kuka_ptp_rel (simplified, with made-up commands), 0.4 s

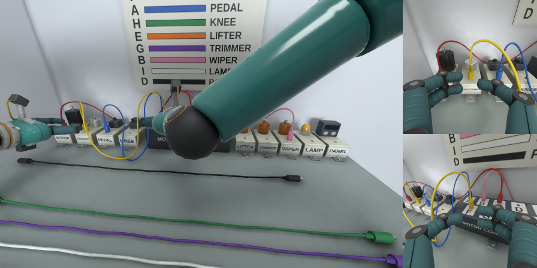R joints 94 27 -109 92 -4 -69 -142, 620 28 916, 95 22 -24, 21 -98 -5, 22, tips 0 -20 129, 12 20 131, -12 19 130. L joints 78 62 -108 78 -50 -35 -116, 694 322 882, 95 -21 -24, -23 -97 -6, 22, tips 0 20 129, 12 -19 130, -12 -19 130. Torso joints 477. Base. Head -7 25. Camera 199 -11 1063, 90 -11 -42, -12 -99 0

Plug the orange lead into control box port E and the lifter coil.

R: PTP_REL {A1 4.60, A2 24.69, A3 -3.60, A4 20.96, A5 -9.17, A6 32.92, A7 2.23}
R: GRIP(22.1)
L: PTP_REL {A1 11.99, A2 13.97, A3 -4.97, A4 11.49, A5 5.01, A6 26.53, A7 -5.34}
L: GRIP(21.9)
